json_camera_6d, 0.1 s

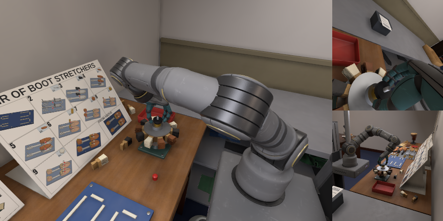R -30 31 625, -6 85 53, 92 -16 36, 35, tips 13 15 104, 20 63 105, 6 63 105. Base. Camera 486, 6 -85 -53
{"arm": {"position": [-0.030, 0.031, 0.625], "rotation": [-0.385, -0.509, 0.770, 0.921, -0.158, 0.356], "gripper": 0.035, "thumb": [0.013, 0.015, 0.104], "index": [0.020, 0.063, 0.105], "middle": [0.006, 0.063, 0.105]}, "base": [0.000, 0.000, 0.000]}

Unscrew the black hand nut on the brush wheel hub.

{"arm": {"position": [-0.029, 0.031, 0.624], "rotation": [-0.352, -0.515, 0.781, 0.934, -0.141, 0.328], "gripper": 0.028, "thumb": [0.013, 0.019, 0.104], "index": [0.020, 0.058, 0.105], "middle": [0.006, 0.058, 0.105]}, "base": [0.000, 0.000, 0.000]}
